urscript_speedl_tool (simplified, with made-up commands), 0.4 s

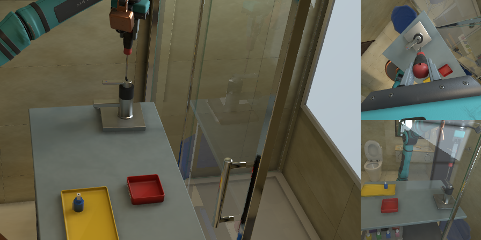R -70 893 1690, 0 100 0, 98 0 -22, 31. Base. Camera 2104, 6 58 81, 99 -11 0

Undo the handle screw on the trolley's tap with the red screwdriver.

speedl(in_tool([0.040, -0.009, 0.018, 0.00, 0.00, 0.05]), a=5)
rq_move(205)
set_base([0.000, 0.000, 0.000])
